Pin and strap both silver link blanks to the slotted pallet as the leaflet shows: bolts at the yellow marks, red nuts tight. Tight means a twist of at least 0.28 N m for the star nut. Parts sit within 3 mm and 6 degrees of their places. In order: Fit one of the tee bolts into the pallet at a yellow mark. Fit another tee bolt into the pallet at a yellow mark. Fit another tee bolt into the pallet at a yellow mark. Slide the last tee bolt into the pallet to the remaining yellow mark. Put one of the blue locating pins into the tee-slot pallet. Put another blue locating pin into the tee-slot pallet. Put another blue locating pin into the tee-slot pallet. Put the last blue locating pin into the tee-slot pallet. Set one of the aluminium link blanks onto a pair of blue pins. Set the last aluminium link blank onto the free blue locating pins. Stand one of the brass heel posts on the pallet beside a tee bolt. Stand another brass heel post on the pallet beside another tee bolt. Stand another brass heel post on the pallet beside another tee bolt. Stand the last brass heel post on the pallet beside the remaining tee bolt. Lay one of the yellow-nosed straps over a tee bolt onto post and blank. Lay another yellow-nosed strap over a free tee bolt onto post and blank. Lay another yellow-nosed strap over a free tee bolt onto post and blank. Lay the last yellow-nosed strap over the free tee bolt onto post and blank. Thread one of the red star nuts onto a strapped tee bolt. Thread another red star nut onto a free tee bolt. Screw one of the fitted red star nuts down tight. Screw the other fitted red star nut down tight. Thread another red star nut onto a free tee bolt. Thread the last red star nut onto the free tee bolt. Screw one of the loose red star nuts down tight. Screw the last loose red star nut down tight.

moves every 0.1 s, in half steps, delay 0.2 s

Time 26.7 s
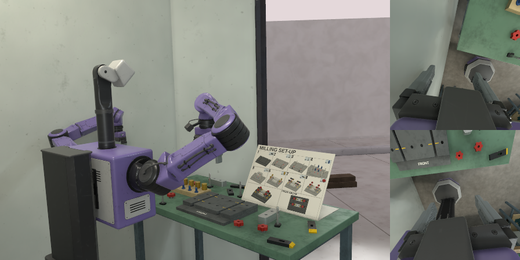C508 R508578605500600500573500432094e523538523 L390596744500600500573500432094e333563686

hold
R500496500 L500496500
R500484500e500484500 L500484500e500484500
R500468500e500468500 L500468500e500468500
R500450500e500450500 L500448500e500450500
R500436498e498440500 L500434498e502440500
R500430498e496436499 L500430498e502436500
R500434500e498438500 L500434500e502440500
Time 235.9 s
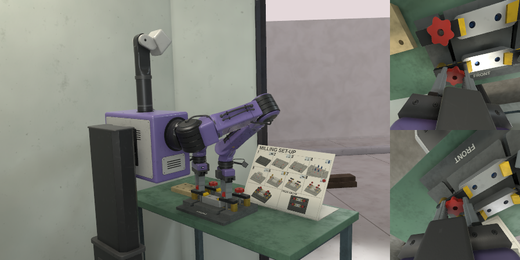C508 R528630652500600500490500599038e560526591 L499630682500600500510500401038e435546729

R500500500500656500500e477462524 L502500500500656500500e491530502
R500500500500656500500 L502500500500656500500
R500500500500656500500e470460527 L500500500500656500500e492530500
R500500500500656500500 L500500500500656500500
R500500500500656500500e463458531 L500500500500656500500e490530500
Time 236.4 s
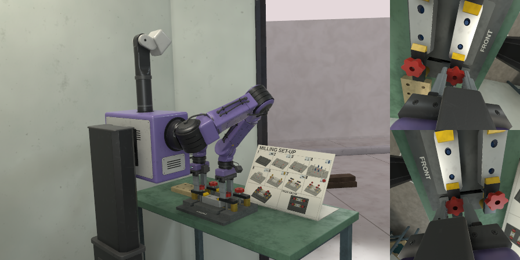C508 R528630652500600500583500555038e555517596 L499630682500600500417500445038e434551729

R500500500498656500500 L500500500500656500500
R500500500498656500500 L500500500500656500500e490530500
R500500498500656500500 L500500500498658500500
R500500498500656500500e441456539 L500500500498658500500e492528498
R500500498500656500500 L500500500500656500500
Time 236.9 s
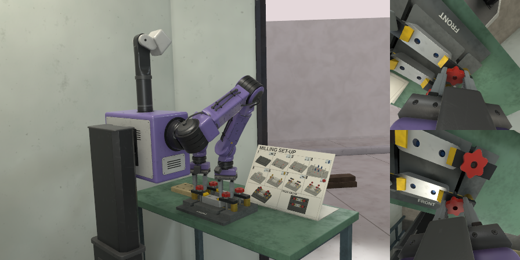C508 R528630652500600500587500451038e546508604 L499630682500600500413500549038e432557729

R500500500498656502500 L500500498500656500500e492526498
R500500500498656500500 L500500498500656500500
R500500500498648500500e438476536 L500500500500648500500e493526496
R500500500500608498500 L500500500498608500500
R500500498500560498518 L500500500498560500518
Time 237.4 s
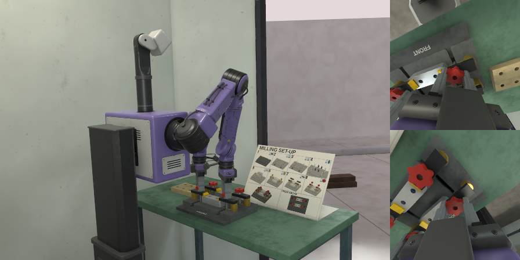C508 R528630652499600500497500400038e533501612 L499630682499600500502500600038e431561729

hold
hold
hold
hold
hold
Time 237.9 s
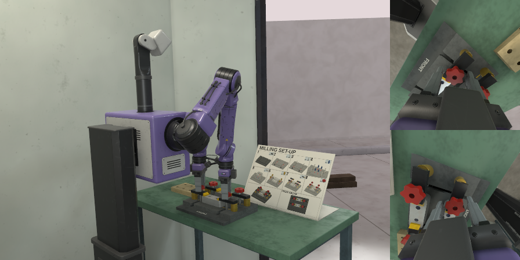C508 R529630651500600500471500404056e529500613 L499630682500600500528500596056e430563729

R500500502500452500500 L498500500500452500500
R500500502500402500500e546516475 L498500500502404500500e504486503
R500500502500362502500 L500500500502362500500
R500500500500348500500 L502500498502348500500e508480502
R502500500500346500500 L502500500500344500500
R500500500502344500500e566540458 L500500500500344500500e504482501
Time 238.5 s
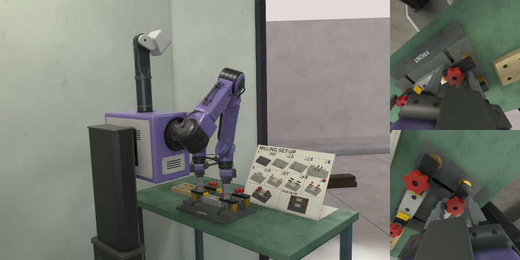C508 R528630652500600500522500402056e538503609 L499630682500600500479500598056e431560729

R498500502500344500500 L498498502500344500500
R500500500502344500500e562548457 L498500500500344500500e507482504
R500500500500346500500 L500500500502344500500
R502500500502346500500e549550459 L500500498502344500500e508480500
R500500500500346500500 L500498498502344500500
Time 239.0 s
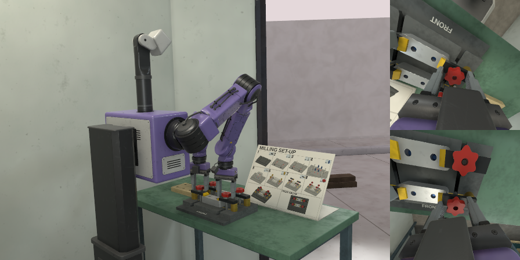C508 R528630652500600500597500475056e550512601 L499630683500600500403500526056e432555729

R500500500502344500500e540548465 L500500500500344500500e508480502
R500500500500344500500 L500498500500344500500
R500500500502344500500e530546471 L498500500500344500500e506478499
R500500500500344498500 L500500500500344500500
R500500500502344498500e524542474 L500500500500344500500e507478497
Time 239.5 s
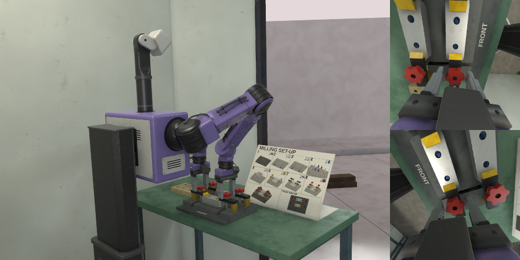C508 R528630652499600500567501574056e558521595 L499630682500600500432500426056e434550729

R500498500502344498500 L500500500500344500500
R500500500500346500500e519542477 L500500500500344500500e508476500
R500500500500346500500 L500500500500344500500
R500500500500346500500e514538480 L500498500500344500500e507476497
R500500500502344500500 L500498500500346500500
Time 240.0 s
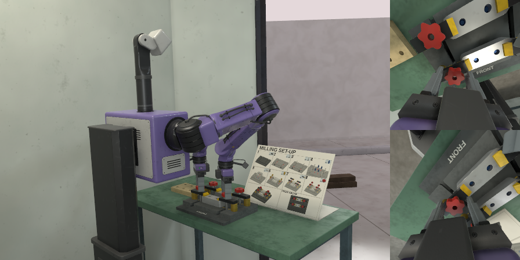C508 R528630652500600500466500594056e562529590 L499630682500600500534500406056e436545728

R500500500502344500500e512534482 L498500500500346500500e509474494
R498500500500344500500 L500500500500344500500e512472492
R500500500500352500500 L500500500500352500500
R500500500500392500500 L500498500500392500500e507478493
R500500500500440500460 L500500500500440500460
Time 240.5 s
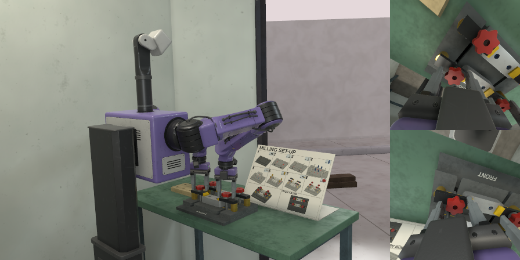C508 R528630652500600500401500513056e564535587 L499630682500600500599500487056e438539727

R500500500502478500460 L498500500500478500460
R500500500500496500460 L500500500500496500461
R500500500500500500490
R500500500500500500490
R500500500500500500490
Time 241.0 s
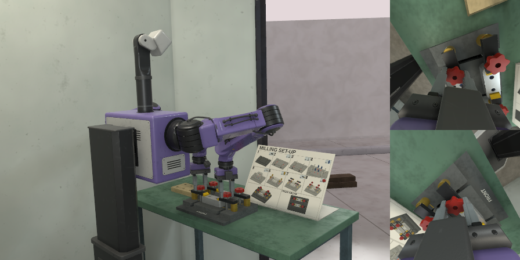C508 R528630652500600500403500476038e564536586 L499630682500600500597500523038e439537727

hold
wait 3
R500500500500548500500e500494502 L500500500500548500500e495512503
R500500500500598500500 L500500500500596500500
R500500500500640500500e494476511 L500500500500638500500e488530508
R500500500500652500500 L500500500500652500500
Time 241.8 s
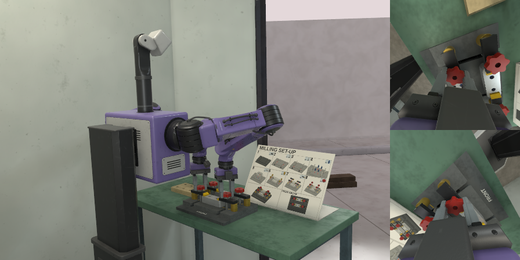C508 R528630652500600500401500487038e564535587 L499630682500600500599500512038e438538727

R498500500500654500500e491472514 L500500500500654500500e488534508
R498500500500656500500 L500500500500656500500
R498500500500656500500e489470516 L500500500500656500500e486534507
R498500500500656502500 L500500500498656500500
R500500500500656502500e489478512 L500500500498656500500e487534505
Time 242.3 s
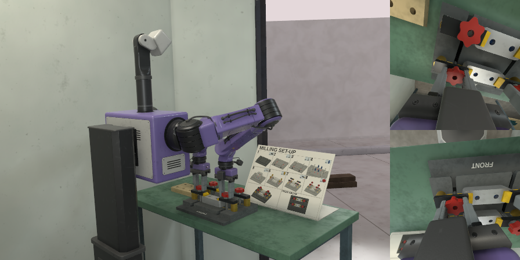C508 R529630652500600500440500580038e562529590 L499630682500600500560500420038e436544728

R498500500500656502500 L500500500498656500500
R498500500500656502500 L500500500498656500500e489528504
R498500502500656500500 L500500498500656500500e491528502
R498500502500656500500 L500500498500656500500
R498500502500656502500 L500500498498656500500e489530502
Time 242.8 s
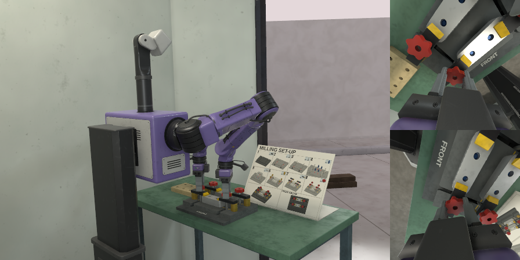C508 R529630652500600500543500590038e559523593 L499630683499600500457500410038e434550729

R500500502500656502500 L500500500498656500500
R500500500500656502500 L500500500498656500500e487530502
R500500500500656500500 L500500500498656500500
R500500500500656500500e452454537 L500500500498656500500e490528500
R500500500500656500500 L500500500498656500500
